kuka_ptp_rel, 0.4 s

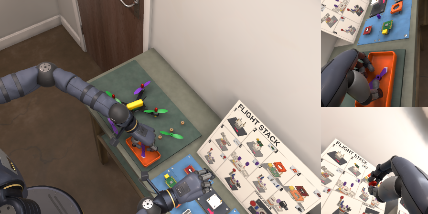R joints 108 89 -115 115 -14 -41 103, 598 -473 208, 81 -19 -55, 54 -13 83, 5, tips 13 36 124, 23 57 125, 6 56 125, -10 43 56, -22 42 51. L joints 87 -3 -93 68 76 -51 20, 558 -198 23, 0 0 -100, -55 83 0, 11, tips 18 -28 106, 18 -65 107, 7 -44 67, -10 -41 58, -21 -40 53. Torso joints 611. Camera 176 -637 1246, 39 38 -84, 76 -64 6

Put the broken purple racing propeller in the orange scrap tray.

R: PTP_REL {A1 0.25, A2 -0.02, A3 0.21, A4 0.01, A5 0.69, A6 0.08, A7 -0.64}
R: GRIP(0.0)
L: PTP_REL {A1 6.03, A2 1.36, A3 4.32, A4 2.08, A5 4.26, A6 -6.09, A7 -0.37}
L: GRIP(10.9)
L: SET_thumb({thumb_x -0.2, thumb_y -0.9, thumb_z -0.4})
L: SET_middle({middle_x 0.0, middle_y 0.1, middle_z 5.0})
L: SET_ring({ring_x 0.1, ring_y -0.2, ring_z 2.7})
L: SET_little({little_x 0.2, little_y 1.2, little_z 3.4})
SET_torso({t1 -2.6})
